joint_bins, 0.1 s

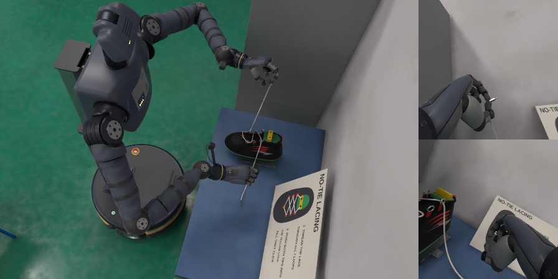R joints 35 41 -67 108 -23 -48 89, 584 -106 124, 56 23 -80, 81 4 58, 4, tips 17 33 106, 18 61 108, 6 43 74, -10 40 66, -22 39 60. L joints 45 58 -50 128 -11 -48 104, 587 167 391, 75 -46 -48, -62 -25 -74, 0, tips 17 -37 106, 19 -52 108, 7 -45 63, -10 -43 56, -22 -42 50. Torso joints 758. Base. Camera 519 -818 1637, -8 48 -87, 97 23 4

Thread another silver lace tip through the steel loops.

122 126 133 120 106 138 139 12 128 128 128 128 128 128 128 128 128 128 128 128 128 128 128 138 136 129 125 142 134 119 0 128 128 128 128 128 128 128 128 128 128 128 128 128 128 128 128 128 128 128
